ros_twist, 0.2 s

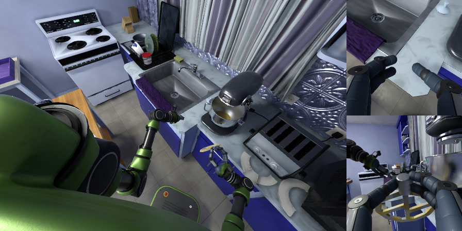R 441 -93 1060, 72 64 27, 67 -74 0, 16, tips 0 -17 144, 12 16 146, -12 16 146. L 600 210 1035, 71 0 -71, -1 -100 0, 26, tips 0 22 146, 12 -21 147, -12 -21 147. Base. Head 23 55. Camera 99 29 1786, 53 23 -82, 39 -92 0

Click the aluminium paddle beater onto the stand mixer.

right_twist: {linear: {x: 0.143, y: -0.119, z: 0.220}, angular: {x: 0.16, y: -0.25, z: -0.48}}
right_gripper: {position: 0.001}
right_thumb: {thumb_x: 0.000, thumb_y: 0.000, thumb_z: 0.000}
right_index: {index_x: 0.000, index_y: 0.000, index_z: 0.000}
right_middle: {middle_x: 0.000, middle_y: 0.000, middle_z: 0.000}
left_twist: {linear: {x: 0.000, y: 0.000, z: 0.000}, angular: {x: 0.00, y: 0.00, z: 0.00}}
left_gripper: {position: 0.026}
left_thumb: {thumb_x: 0.000, thumb_y: 0.000, thumb_z: 0.000}
left_index: {index_x: 0.000, index_y: 0.000, index_z: 0.000}
left_middle: {middle_x: 0.000, middle_y: 0.000, middle_z: 0.000}
cmd_vel: {linear: {x: 0.000, y: 0.000}, angular: {z: 0.00}}
head: {pan: 0.00, tilt: 0.00}
